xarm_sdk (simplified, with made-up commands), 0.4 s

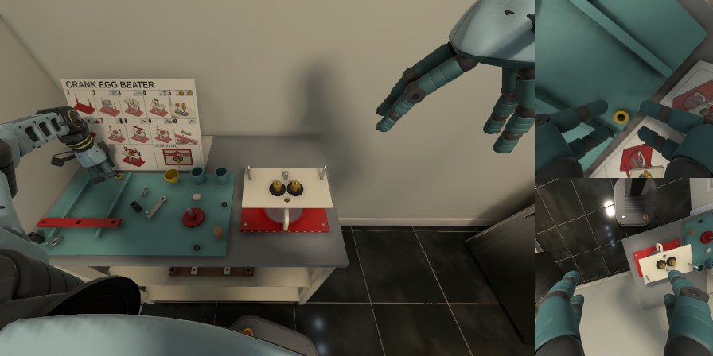R 403 -118 420, 0 0 -100, 0 100 0, 112, tips 19 -66 131, 19 66 131, -19 66 131, -19 -66 131. L 399 674 32, 0 0 -100, 61 79 0, 34, tips 19 25 109, 19 -25 109, -19 -25 109, -19 25 109. Base. Camera 126 25 585, 60 19 -78, 30 -95 0
right.set_servo_cartesian([403.2, -117.9, 420.3, -179.9, -0.1, -180.0])
right.set_gripper_position(850)
right.move_thumb(18.6, -65.9, 131.1)
right.move_index(18.6, 65.7, 131.2)
right.move_middle(-18.6, 65.7, 131.2)
right.move_ring(-18.6, -65.7, 131.2)
left.set_servo_cartesian([398.9, 673.6, 31.6, -180.0, -0.1, 142.3])
left.set_gripper_position(256)
left.move_thumb(18.6, 24.9, 109.1)
left.move_index(18.6, -24.9, 109.4)
left.move_middle(-18.6, -24.9, 109.3)
left.move_ring(-18.6, 24.8, 109.4)
base.move(0.0, 0.0, 0.0)

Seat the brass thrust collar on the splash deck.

right.set_servo_cartesian([403.0, -118.1, 420.3, -179.9, -0.2, -180.0])
left.set_servo_cartesian([399.2, 671.7, 32.1, -180.0, -0.1, 142.3])
left.move_thumb(18.6, 25.5, 109.4)
left.move_index(18.6, -24.9, 109.3)
left.move_middle(-18.6, -24.9, 109.2)
left.move_ring(-18.6, 24.9, 109.3)
base.move(-0.2, 0.0, 0.0)
